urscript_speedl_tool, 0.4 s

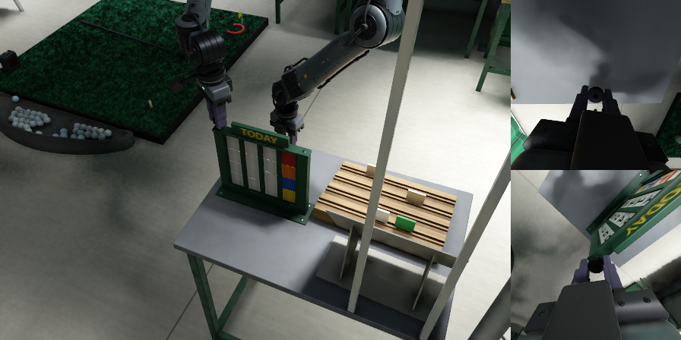R -140 748 910, 0 100 0, 50 0 -86, 28. L 47 984 1055, 0 100 0, -80 0 60, 29. Base. Camera 1022, -4 72 69, 100 6 0

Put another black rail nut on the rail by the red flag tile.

speedl(in_tool([0.000, 0.000, 0.000, 0.00, 0.00, 0.00]), a=5) # right
rq_move(255) # right
speedl(in_tool([0.035, -0.083, -0.201, 0.00, 0.00, -0.65]), a=5) # left
rq_move(255) # left
set_base([0.000, 0.000, 0.000])
